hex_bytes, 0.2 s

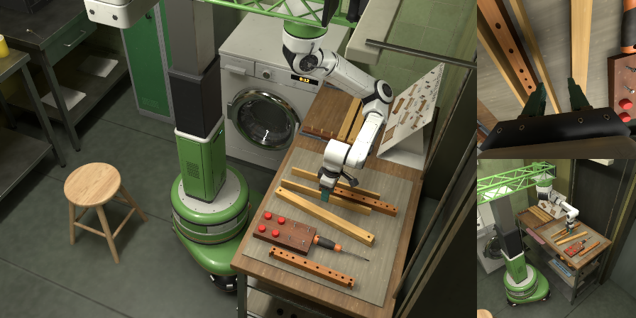R 321 1365 1086, 0 100 1, -50 1 -86, 44. Base. Camera 2311, -1 73 68, 100 1 0

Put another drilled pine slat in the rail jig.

85E9DE88D8038028CA88C800800800
